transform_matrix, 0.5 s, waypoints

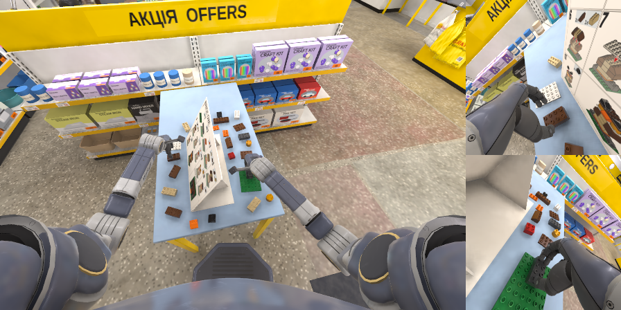R 496 -76 804, 1 1 -100, 100 9 1, 32, tips 14 24 124, 24 72 125, 6 68 124, -10 41 58, -21 40 53. L 591 313 822, 0 0 -100, -96 -28 0, 46, tips 15 -16 125, 24 -78 125, 6 -77 125, -10 -40 66, -21 -39 60. Base. Head 0 56. Camera 104 1 1514, 56 0 -83, 0 -100 0
right matrix: -0.094 0.996 0.010 0.496 0.996 0.094 0.006 -0.076 0.005 0.011 -1.000 0.804; gripper: 0.032; thumb: 0.014 0.024 0.124; index: 0.024 0.072 0.125; middle: 0.006 0.068 0.124; ring: -0.010 0.041 0.058; little: -0.021 0.040 0.053
left matrix: 0.283 -0.959 0.005 0.591 -0.959 -0.283 0.000 0.313 0.001 -0.004 -1.000 0.822; gripper: 0.046; thumb: 0.015 -0.016 0.125; index: 0.024 -0.078 0.125; middle: 0.006 -0.077 0.125; ring: -0.010 -0.040 0.066; little: -0.021 -0.039 0.060
base: 0.000 0.000 0.000
head: 0.001 0.977

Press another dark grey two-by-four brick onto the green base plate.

right matrix: -0.099 0.995 0.003 0.496 0.995 0.099 -0.002 -0.076 -0.002 0.003 -1.000 0.806; gripper: 0.039; thumb: 0.015 0.020 0.124; index: 0.023 0.073 0.125; middle: 0.006 0.073 0.125; ring: -0.010 0.040 0.064; little: -0.021 0.039 0.057
left matrix: 0.283 -0.959 0.005 0.591 -0.959 -0.283 0.000 0.313 0.001 -0.005 -1.000 0.822; gripper: 0.047; middle: 0.006 -0.078 0.125; ring: -0.010 -0.039 0.066
base: 0.001 0.000 0.000
